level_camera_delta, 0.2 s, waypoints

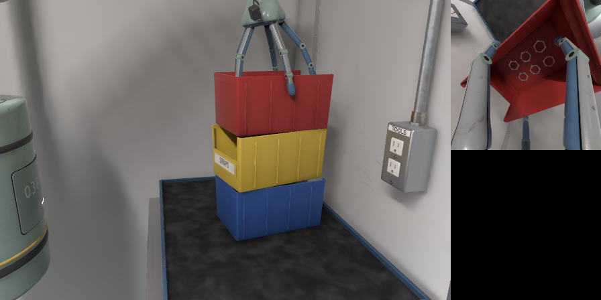R 108 84 834, 16 99 4, -34 2 94, 165, tips 0 -92 196, 95 -31 192, 51 70 194, -52 71 194, -95 -31 192. Camera 1390, 0 28 96, 100 0 0

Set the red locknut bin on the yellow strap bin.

R500500500500500500510t500484494i500500500m505506499r496506499l500500500
